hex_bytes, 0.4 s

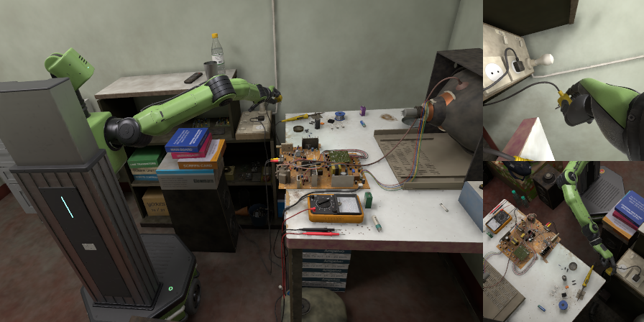R 134 550 1382, 67 68 28, -11 -29 95, 26, tips 25 67 106, 20 114 121, 2 104 126, -10 43 56. Camera 1380, -6 53 84, 99 10 0

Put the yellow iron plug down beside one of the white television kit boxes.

8628E8693780B1C7BFE39800800800800800800800800800800800800
